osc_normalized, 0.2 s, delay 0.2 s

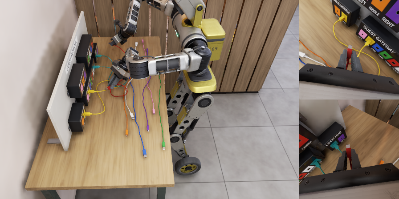R 461 -271 139, 53 -47 -71, -66 -75 0, 14. L 484 98 104, 61 35 -71, 50 -87 0, 14. Base. Camera 403 1137 1039, -9 -69 -72, -99 13 0

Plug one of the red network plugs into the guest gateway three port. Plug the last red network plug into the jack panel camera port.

[0.017, 0.090, 0.068, -0.002, 0.001, 0.212, 1.00, -0.003, -0.213, -0.020, -0.010, 0.002, -0.208, 1.00, 0.000, 0.000, 0.000]
